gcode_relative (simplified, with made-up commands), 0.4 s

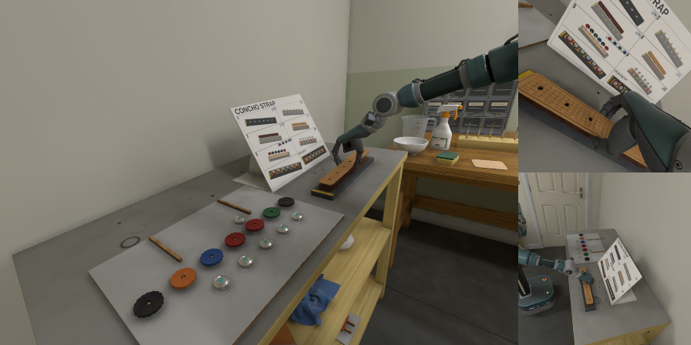R 407 -621 50, 1 0 -100, 98 -22 1, 41, tips 15 18 125, 23 73 126, 6 74 125, -10 42 56, -22 41 51. Base. Camera 283 194 352, 47 -80 -37, -88 -47 -9

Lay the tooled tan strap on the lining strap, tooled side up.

G91 G1 X0.0 Y0.3 Z-4.1 A0.0 B0.0 C0.0 S26.4
